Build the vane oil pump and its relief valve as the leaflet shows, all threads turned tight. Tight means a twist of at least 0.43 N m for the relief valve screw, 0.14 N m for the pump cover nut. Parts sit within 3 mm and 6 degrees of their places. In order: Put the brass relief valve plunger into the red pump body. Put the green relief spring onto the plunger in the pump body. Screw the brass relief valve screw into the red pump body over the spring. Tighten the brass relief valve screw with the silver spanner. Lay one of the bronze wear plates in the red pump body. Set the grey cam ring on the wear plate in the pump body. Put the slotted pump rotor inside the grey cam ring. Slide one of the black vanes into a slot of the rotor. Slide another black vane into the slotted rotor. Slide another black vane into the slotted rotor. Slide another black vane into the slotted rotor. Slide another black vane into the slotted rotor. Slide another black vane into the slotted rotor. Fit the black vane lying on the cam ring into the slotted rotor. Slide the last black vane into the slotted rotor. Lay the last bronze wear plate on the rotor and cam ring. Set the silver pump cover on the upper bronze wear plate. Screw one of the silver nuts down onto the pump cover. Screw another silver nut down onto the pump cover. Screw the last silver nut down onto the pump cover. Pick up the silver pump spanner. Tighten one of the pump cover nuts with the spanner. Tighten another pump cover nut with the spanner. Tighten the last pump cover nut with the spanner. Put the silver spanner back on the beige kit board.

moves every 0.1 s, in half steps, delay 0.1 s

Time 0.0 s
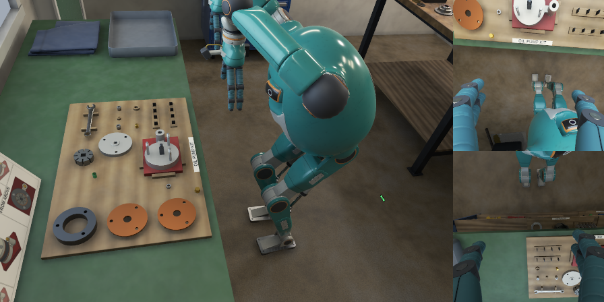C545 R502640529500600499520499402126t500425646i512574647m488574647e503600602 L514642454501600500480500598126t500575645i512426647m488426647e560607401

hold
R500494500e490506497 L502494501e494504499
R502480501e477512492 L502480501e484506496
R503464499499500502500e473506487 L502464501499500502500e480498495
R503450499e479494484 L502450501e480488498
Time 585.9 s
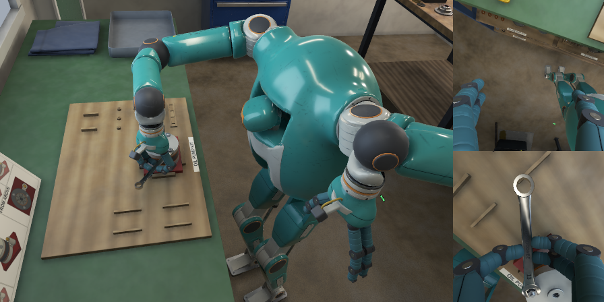C545 R463687416499600502410498545008t500486629i512511630m488511630e457639488 L560641337500600500457500590126t500575645i512426647m488426647e634595335

R497486480
R500462488e498466486
R505444495500496502500e495442495
R518450501500476502500e496448499
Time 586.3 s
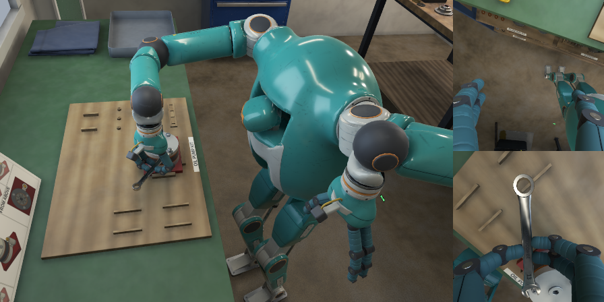C545 R463680413498600502410498544008t500486629i512511630m488511630e456632485 L560641337500600500457500590126t500575645i512426647m488426647e634595335

R535472504500454500500e498476500
R546490506500440498500e498496500
R550496508500434500500e500498498
R554500507500432500500
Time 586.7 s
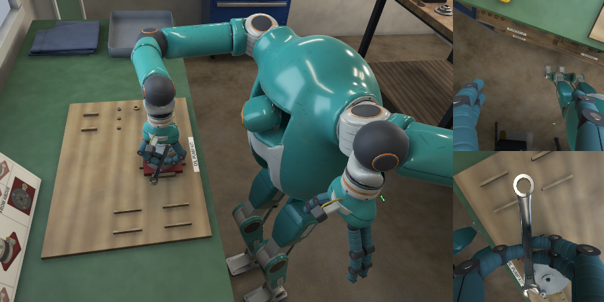C545 R472676414497600501400497504008t500486629i512511630m488511630e456629485 L560641337500600500457500590126t500575645i512426647m488426647e634595335

R554498507500432500500
R552500507500432498500
R548504506500436500500
R535514504500454500500
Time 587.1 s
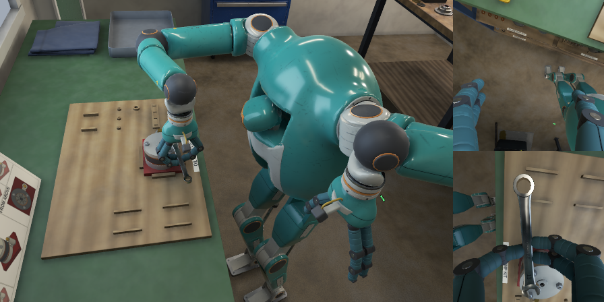C545 R483676415497600499410497456008t500486629i512511630m488511630e456630484 L560641337500600500457500590126t500575645i512426647m488426647e634595335

R523526502502472500500
R510536500502488498500
R504540499
R500526500
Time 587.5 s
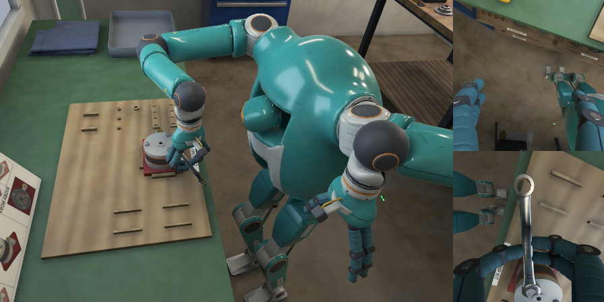C545 R487683416498600499417498445008t500486629i512511630m488511630e457634483 L560641337500600500457500590126t500575645i512426647m488426647e634595335

hold
R500500500
hold
R498502502
R497508505
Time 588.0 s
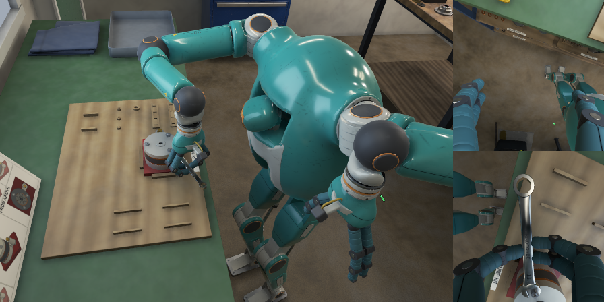C545 R486685416498600499417498445008t500486629i512511630m488511630e457635483 L560641337500600500457500590126t500575645i512426647m488426647e634595335

R493514505
R491512508502500500500
R490506510
R490502510
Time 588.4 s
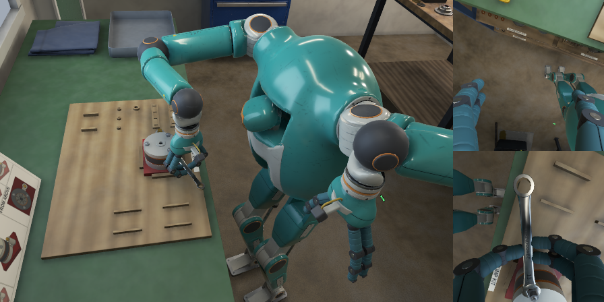C545 R485687417498600500416499445008t500486629i512511630m488511630e457636485 L560641337500600500457500590126t500575645i512426647m488426647e634595335

R490500510
hold
hold
hold
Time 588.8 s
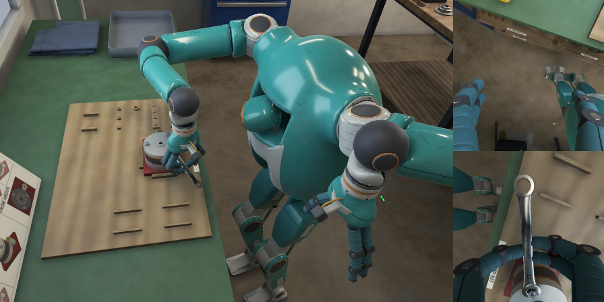C545 R483687419498600500417499445008t500486629i512511630m488511630e456636487 L560641337500600500457500590126t500575645i512426647m488426647e634595335

R496500503
R491500506500502500500
R488500502500510500500
R489498496500518500500t500511493i500492495m500492496
R487500494500522500500
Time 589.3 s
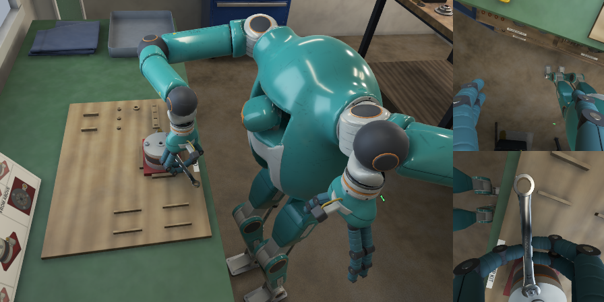C545 R482687419498600500414499449008t500486629i512511630m488511630e456636488 L560641337500600500457500590126t500575645i512426647m488426647e634595335

R487500494500522500500
R491500495500514500500
hold
hold
